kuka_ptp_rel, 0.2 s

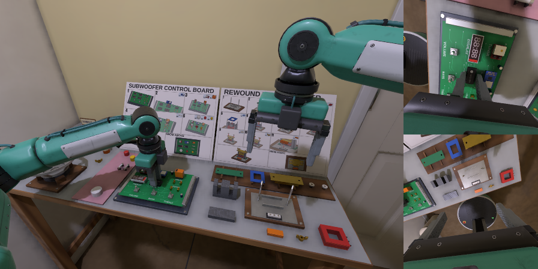R joints 117 17 -87 95 116 -98 80, 502 9 246, 0 0 -100, 0 -100 0, 110. L joints 78 67 -69 116 89 -100 149, 502 352 45, 0 0 -100, 98 17 0, 23. Torso joints 461. Base. Camera 139 37 477, 80 33 -50, 38 -92 0

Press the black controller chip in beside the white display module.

R: PTP_REL {A1 -0.02, A2 -0.12, A3 -0.03, A4 -0.14, A5 -0.02, A6 -0.02, A7 -0.04}
L: PTP_REL {A1 -0.04, A2 0.02, A3 -0.01, A4 -0.10, A5 -0.01, A6 0.05, A7 -0.12}
L: GRIP(29.9)
